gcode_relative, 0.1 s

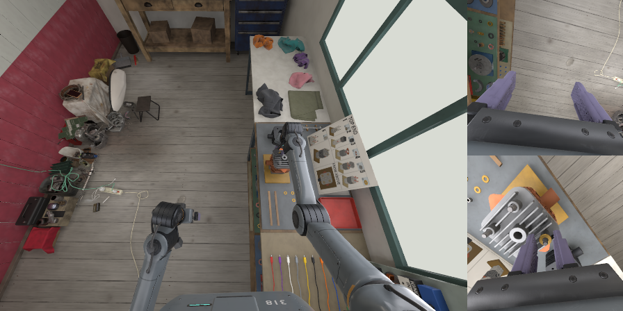R 586 -267 221, 0 0 -100, 54 84 0, 29. L 251 200 288, 0 0 -100, 0 100 0, 94. Base. Head -2 66. Camera 219 -2 1008, 40 -1 -92, -3 -100 0

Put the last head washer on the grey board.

T1 G91 G1 X0.0 Y0.0 Z0.0 A0.0 B-0.2 C0.2 S17.3
